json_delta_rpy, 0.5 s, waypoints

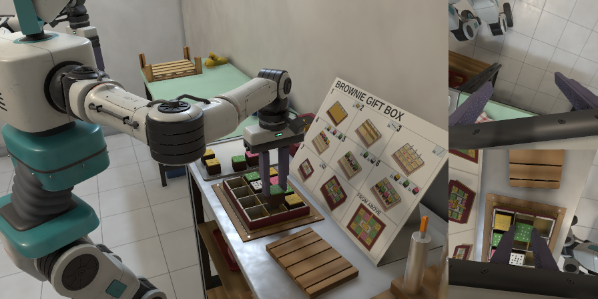R 325 -507 88, 0 0 -100, -90 43 0, 32. L 330 290 237, 0 0 -100, 0 100 0, 128. Base. Camera -307 -999 620, 62 64 -47, 69 -72 -8

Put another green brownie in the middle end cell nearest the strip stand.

{"right": {"position": {"x": -0.2, "y": 1.0, "z": -19.2}, "rotation": {"roll": -0.1, "pitch": 0.1, "yaw": 0.2}}, "left": {"position": {"x": 0.3, "y": 0.3, "z": -0.2}, "rotation": {"roll": 0.1, "pitch": -0.1, "yaw": 0.0}}}
